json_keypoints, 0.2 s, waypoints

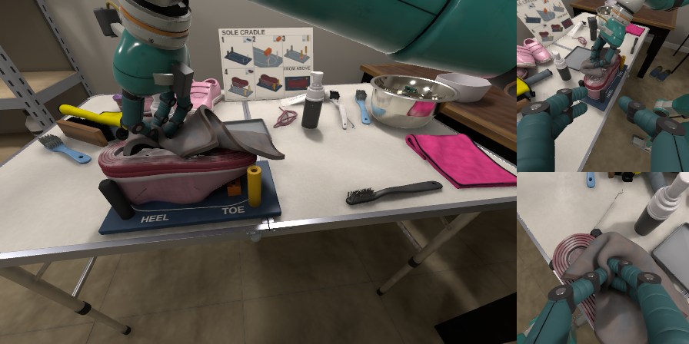R 479 124 139, 25 39 -89, 83 -55 0, 0, tips 0 -1 145, 12 11 150, -12 16 143. L 360 309 274, 37 -73 -58, -89 -45 -1, 40, tips 0 29 146, 12 -28 147, -12 -28 146. Base. Head -6 41. Camera 189 -9 296, 75 -8 -66, -10 -99 0
{"right": {"points": [448.0, 77.9, 245.8, 470.2, 129.7, 139.4, 486.9, 118.6, 139.4], "thumb": [0.0, -1.3, 145.1], "index": [11.5, 10.9, 149.6], "middle": [-11.5, 16.5, 143.1]}, "left": {"points": [315.5, 396.5, 342.9, 333.6, 295.9, 273.4, 386.8, 322.6, 274.0], "thumb": [0.0, 28.8, 145.6], "index": [11.5, -27.6, 146.9], "middle": [-11.5, -27.9, 146.3]}, "base": [0.0, 0.0, 0.000], "head": [-0.104, 0.721]}

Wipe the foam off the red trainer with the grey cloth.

{"right": {"points": [445.8, 126.9, 246.6, 468.2, 179.3, 140.4, 485.3, 168.0, 140.5], "thumb": [0.0, 20.7, 131.0], "index": [11.5, -17.4, 135.6], "middle": [-11.5, 13.7, 142.2]}, "left": {"points": [315.5, 396.8, 342.8, 333.6, 296.0, 273.4, 387.0, 322.9, 274.1], "thumb": [0.0, 28.5, 145.5], "index": [11.5, -27.6, 146.8], "middle": [-11.5, -27.5, 146.2]}, "base": [0.1, 0.0, 0.000]}
